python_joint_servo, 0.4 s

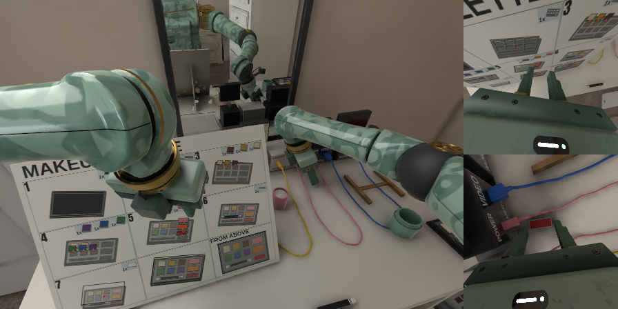R joints 89 34 -83 61 101 -123 -12, 626 -375 20, -8 -43 -90, -99 15 2, 54. L joints 117 20 -87 117 119 -105 -73, 453 6 195, 27 -11 -96, -41 -91 -1, 29. Torso joints 204. Base. Camera 212 -21 488, 76 -19 -62, -25 -97 0
right.servo_j([1.556, 0.586, -1.446, 1.067, 1.769, -2.142, -0.207])
right.gripper.move(0.054)
left.servo_j([2.034, 0.342, -1.523, 2.048, 2.082, -1.826, -1.267])
left.gripper.move(0.029)
torso.move(0.204)
base.move(0.000, 0.000, 0.000)

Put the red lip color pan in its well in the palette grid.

right.servo_j([1.559, 0.606, -1.441, 1.075, 1.769, -2.145, -0.219])
